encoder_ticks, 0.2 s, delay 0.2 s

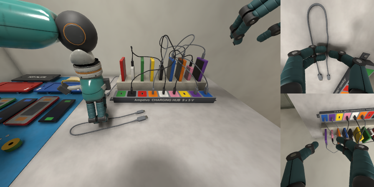R joints 74 86 -54 131 68 -76 -21, 468 -272 251, 58 -1 -82, 2 100 0, 46, tips 0 -32 145, 12 31 147, -12 31 147. L joints 71 46 -72 102 73 -82 -99, 427 124 20, 1 0 -100, 98 18 1, 5, tips 0 11 130, 12 -10 131, -12 -10 130. Torso joints 483. Base. Head 0 33. Camera 197 0 258, 84 0 -54, 0 -100 0
2889,3022,1433,3538,2818,1182,1804,46,0,-32,145,12,31,147,-12,31,147,2853,2576,1224,3212,2881,1118,917,5,0,11,130,12,-10,131,-12,-10,130,483,0,0,2048,2047,2423

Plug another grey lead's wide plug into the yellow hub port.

2887,3023,1433,3538,2817,1184,1802,46,0,-32,145,12,31,146,-12,32,147,2853,2570,1223,3208,2878,1119,920,5,0,11,129,12,-11,131,-12,-11,131,483,0,0,2048,2047,2423
